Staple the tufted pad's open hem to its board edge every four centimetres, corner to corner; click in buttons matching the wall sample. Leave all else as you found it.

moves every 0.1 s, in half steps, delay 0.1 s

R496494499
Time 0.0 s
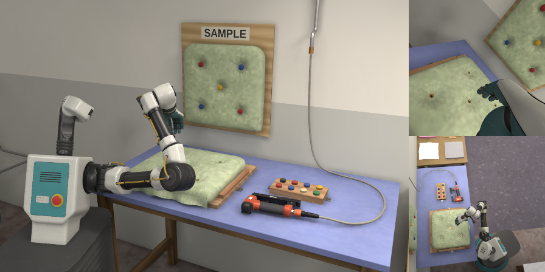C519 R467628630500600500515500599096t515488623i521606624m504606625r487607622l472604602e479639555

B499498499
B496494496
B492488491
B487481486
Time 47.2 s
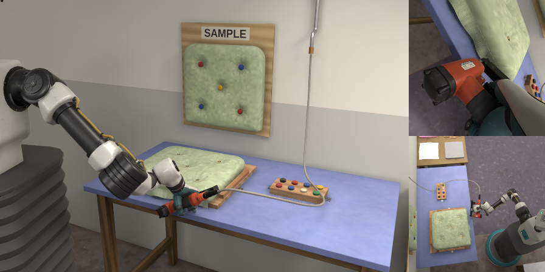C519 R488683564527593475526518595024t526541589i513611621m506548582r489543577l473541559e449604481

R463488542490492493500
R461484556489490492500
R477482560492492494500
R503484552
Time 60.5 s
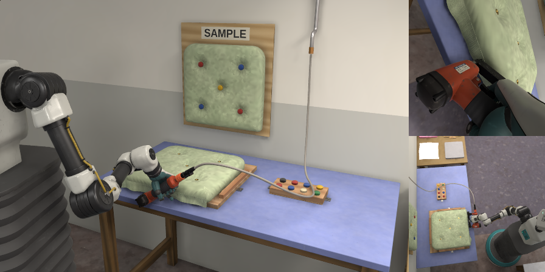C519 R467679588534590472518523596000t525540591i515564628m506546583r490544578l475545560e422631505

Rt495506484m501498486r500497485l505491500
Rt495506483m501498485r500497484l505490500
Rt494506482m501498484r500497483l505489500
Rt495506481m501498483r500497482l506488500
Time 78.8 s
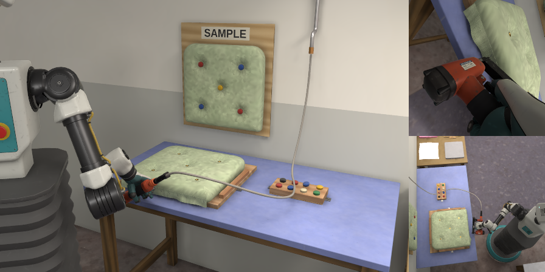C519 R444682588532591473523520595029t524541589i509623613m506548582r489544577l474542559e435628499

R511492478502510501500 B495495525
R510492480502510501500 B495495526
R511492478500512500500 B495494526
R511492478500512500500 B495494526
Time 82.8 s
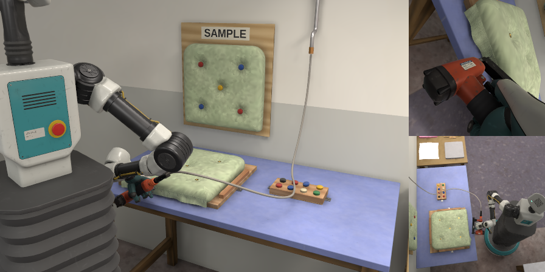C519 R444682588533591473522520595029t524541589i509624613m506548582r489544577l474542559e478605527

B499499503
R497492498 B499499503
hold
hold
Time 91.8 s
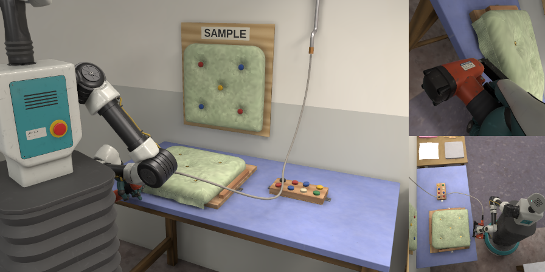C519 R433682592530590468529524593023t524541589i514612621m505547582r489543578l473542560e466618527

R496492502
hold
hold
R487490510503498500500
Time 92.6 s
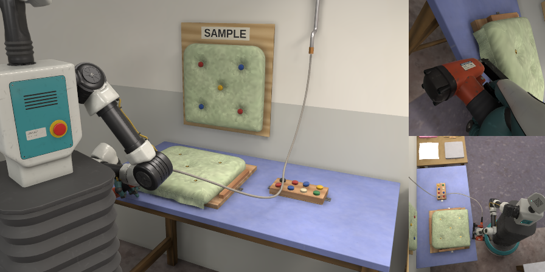C519 R427682600532590469527523594023t525541589i514612620m505547582r489543578l473542560e460624533

R507484550
R522484534501502498500
R522482527
R515486524i500508497
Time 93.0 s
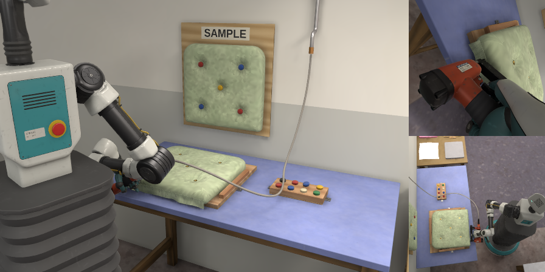C519 R429680605533589470523523594023t524540590i515611621m505546583r489543578l474544560e465620541

R509492522503510500500i500510495
hold
Ri500507496
Ri500506497
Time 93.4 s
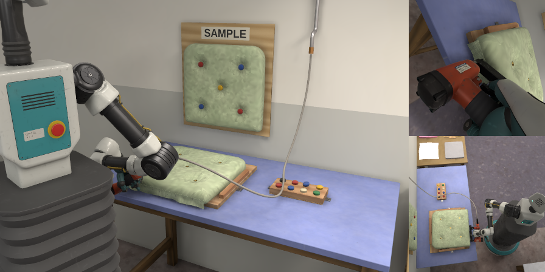C519 R430680606533590471521523595026t525540590i515615619m505546583r489543578l475544560e467618542

hold
hold
Ri499504497
Ri499505497
R506490519t498504490i498465511m501498495r501497491l503496499
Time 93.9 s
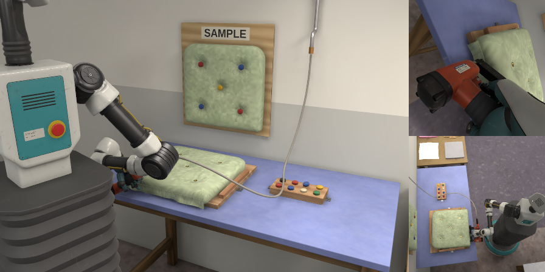C519 R430680606533590471521523595028t524540590i515619617m505546583r489543578l474544560e467618543

R510486523t498504489i505416502m501498494r501497490l504495499
R512484524t498504488i506415497m501498493r501497488
R509488522t498505486i508441488m501498492r500497487l504493500
Rt496506484i505472489m501498491r500497486l504491500
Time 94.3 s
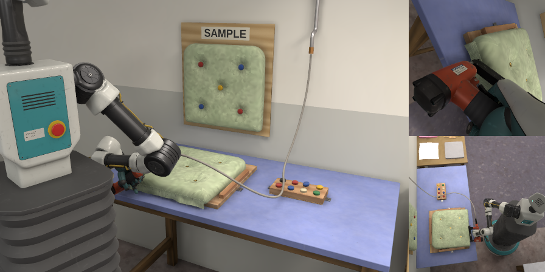C519 R431678607533590471521523595000t524539591i516556627m506546583r490543578l475547560e470616546

Rt495506483m501498490r500497484l504490500
Rt496506482i505475490m501497489r500497483l504489500
Rt497506481i505473490m501497488r500497482l504488500
Rt497506480i505473490m500497487r500497481l504487500
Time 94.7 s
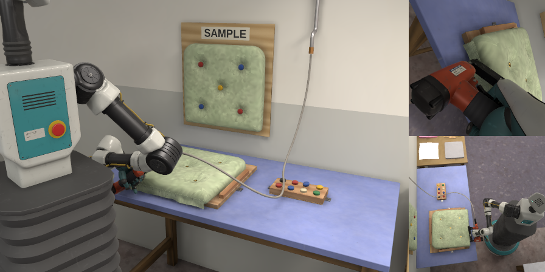C519 R431678608533590471521523595000t524539590i515559627m506546583r489543578l475547560e470616546

Rt496507484i504478493m500497486r500498480
Rt495508488i499510501
Ri498516501
Ri497516501
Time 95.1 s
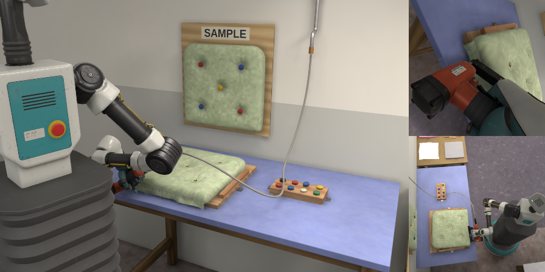C519 R431678607533590471521524595003t523539591i514569629m506546583r489543578l475547559e470616546

R505494516i498515500m501497486
Ri506516499l505487501
Ri508517498
Ri508515498
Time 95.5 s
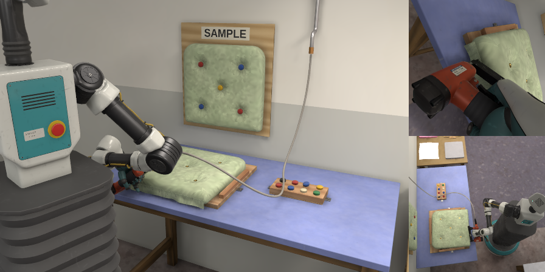C519 R431678607533590471520524595013t523539591i517589628m506546583r489543578l475547559e470615546

Ri509514497
Ri505514496
hold
hold
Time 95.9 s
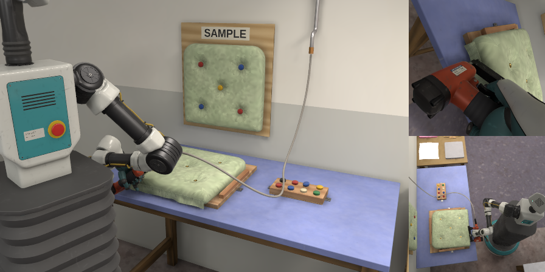C519 R431678607533590471520524595022t523539591i524608624m506546583r489543578l475547559e470615546

R498496506i490514492
R488502493i489514491
R472508471i489514491
R460510453i493512491
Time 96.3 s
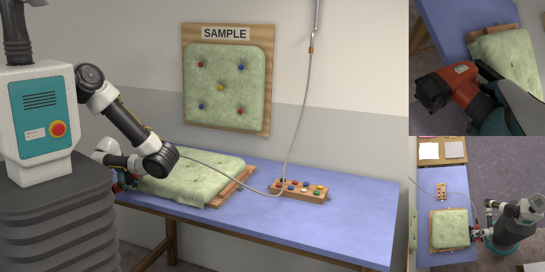C519 R429680605533590470523523595028t524540590i513620617m506547583r489543577l474544559e464621540

R463506450503510500500t495507489i496512491
R474500458503504500500i499508494
R487496478
hold
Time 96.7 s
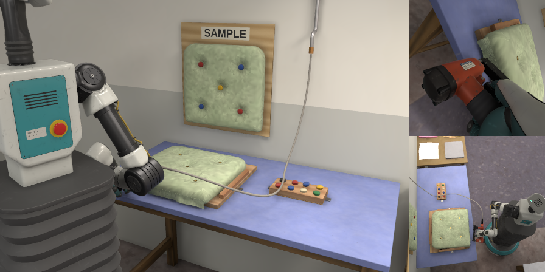C519 R424682597533590470526522594030t524541589i510625613m506547582r489543577l474542560e454626528

R497494500
hold
hold
hold
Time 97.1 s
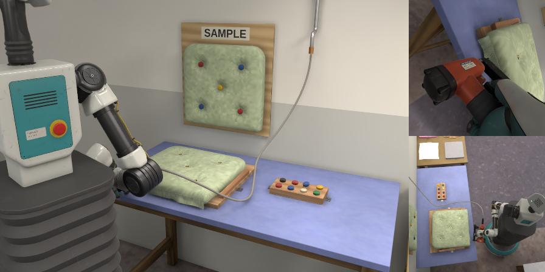C519 R424682597532590470526522594030t524541589i510625612m506547582r489543577l474542560e454626528

hold
hold
hold
hold
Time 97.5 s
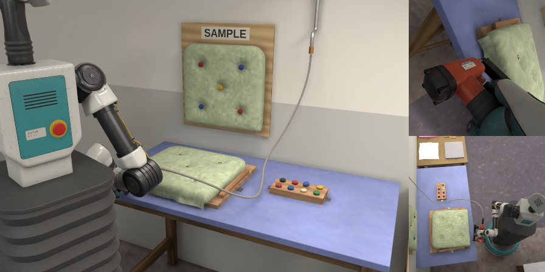C519 R424682597532590470526522594030t524541589i510626612m506547582r489543577l474542559e454626528

hold
hold
hold
hold
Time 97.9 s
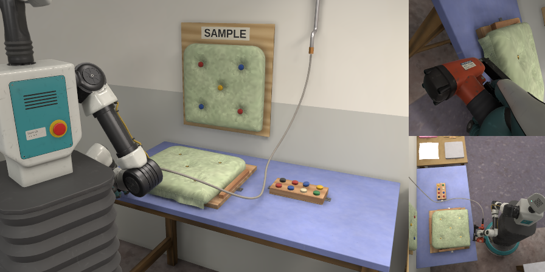C519 R424682597532590470526522594030t524541589i510626612m506547582r489543577l474542559e454626528

hold
hold
hold
hold
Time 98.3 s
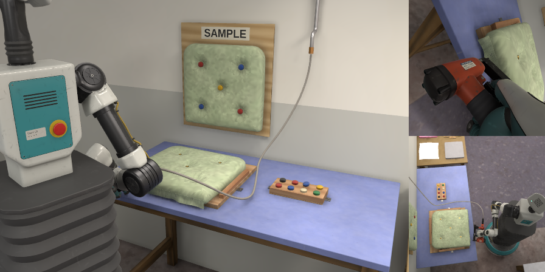C519 R424682597532590470526522594030t524541589i510626612m506547582r489543577l474542559e454626528

R487492510500500500500
R478490523
R466486545498500499500
R466484559
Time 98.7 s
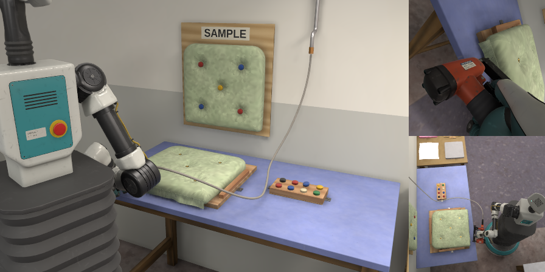C519 R421682601533589469526523594030t524541589i510626612m506547582r489543577l474542559e450629532

R483484560498502499500
R508484546
R522484531
R521482528504504501500i507493505
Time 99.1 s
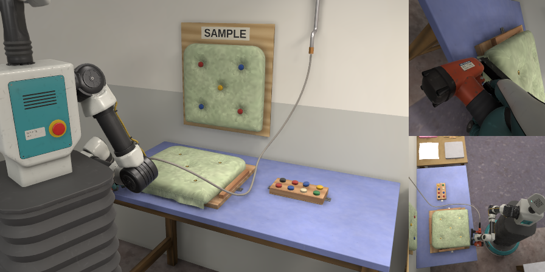C519 R420680609534588467525526594030t524541589i514625614m506547582r489544577l474543559e451629542

R517484528i508492506
Ri507493505
Ri503493504
Ri497494503
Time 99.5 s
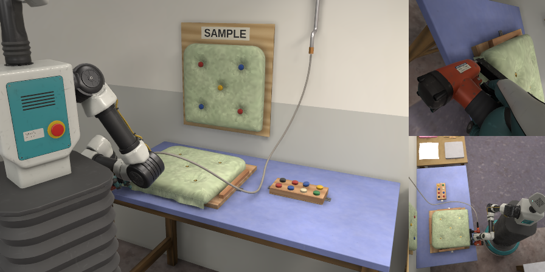C519 R422679611534589469521525594026t524540590i522617619m506546583r489544577l475544559e455627544

Ri492498500
hold
hold
hold
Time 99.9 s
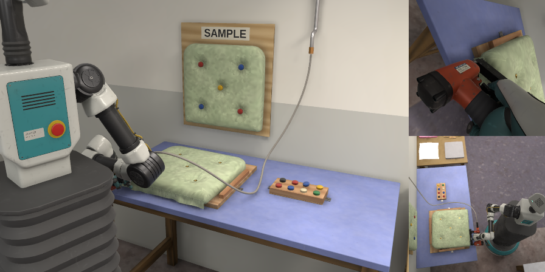C519 R421679611534589469521525594025t524540590i515613620m506546583r489544577l475544559e455627544

hold
hold
R510488520t495506490i501497501m500498494r501496487l503494501
R516484525t497504490i501447507m500498493r501497491l503494502
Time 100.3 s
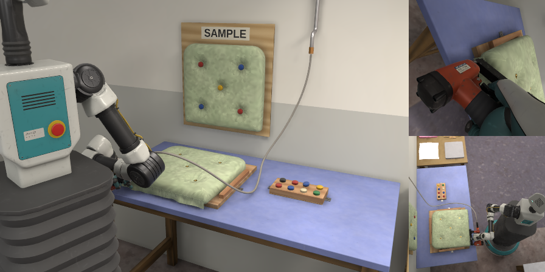C519 R422679611534589469521525594024t525540590i515612621m506546583r489544577l475545559e456626545

R515484524t497504489i507415494m501498492r501497490
Rt497505487m501497491r501496488l504491501
Ri507457485m501497490r501496487l504489500
Rt497506486m500497489r501496485l504488500
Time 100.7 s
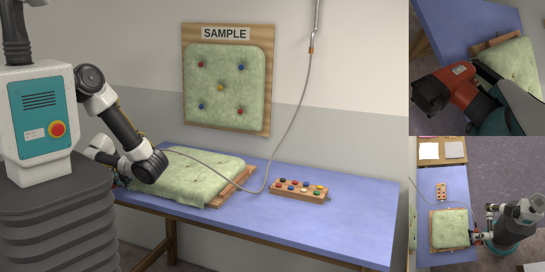C519 R423678613533589469521525594000t524539591i516557627m506546583r489544578l476547560e458625547

Rt496506485m500497488r501496484
Rt496506484i506469487m500497487r501496483l504487500
Rt496507483m500497486r501497482l504486500
Rt495508488i502487496r501497481
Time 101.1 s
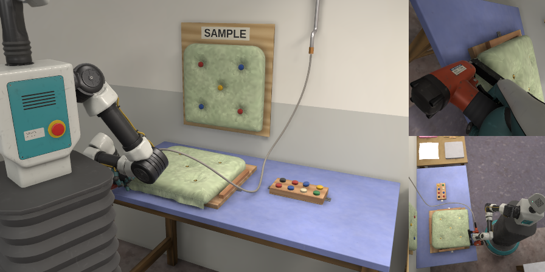C519 R423678613533589468521526594000t525539590i516556627m506545583r490544578l476547560e458625547

Ri498512502
Ri497519502l504486500
Ri498518501
Ri499516500
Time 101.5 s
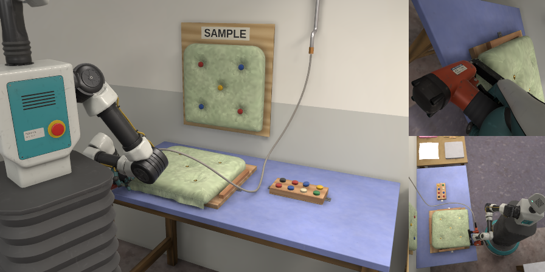C519 R422678613533589468520526594006t524539591i513576629m506546583r489544578l476547560e458625547

R509492512i504516499
Ri507515499
Ri508515498
Ri508515496
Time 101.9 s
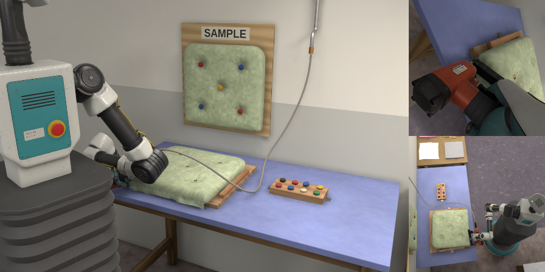C519 R423678613533589468520526594016t524539591i519595627m506546583r489544578l476547560e458625547

Ri502515495
hold
hold
R500496503
